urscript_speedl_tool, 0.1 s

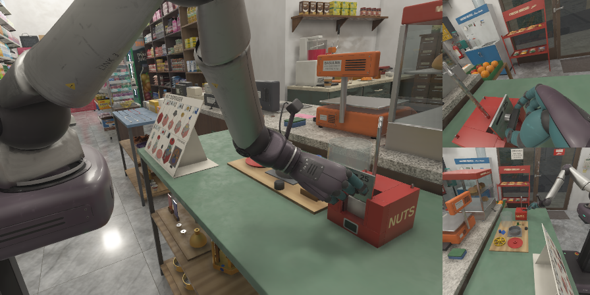R 256 269 499, 70 61 39, 47 2 -88, 23, tips 14 21 124, 15 74 125, 6 45 63, -10 42 56, -22 42 51. Base. Camera 391, -2 31 95, 100 7 0

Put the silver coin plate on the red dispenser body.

speedl(in_tool([-0.072, 0.007, 0.055, 0.00, 0.00, 0.00]), a=5)
rq_move(234)
set_thumb([0.010, 0.006, -0.001])
set_index([-0.003, 0.000, 0.009])
set_middle([0.000, 0.000, 0.000])
set_ring([0.000, 0.000, 0.000])
set_little([0.000, 0.000, 0.000])
set_base([0.000, 0.000, 0.00])
